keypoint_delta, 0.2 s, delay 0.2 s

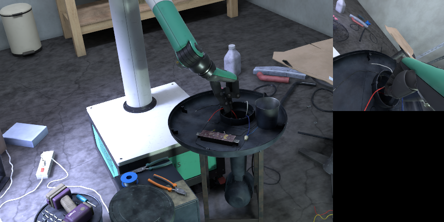R 138 814 1377, 13 97 -21, 84 0 54, 0, tips 21 49 155, 25 64 155, 9 56 79. Camera 1303, -5 51 86, 99 11 0

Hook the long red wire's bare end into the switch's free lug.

R504500496497499495499499492t501516495i502489496m500500500
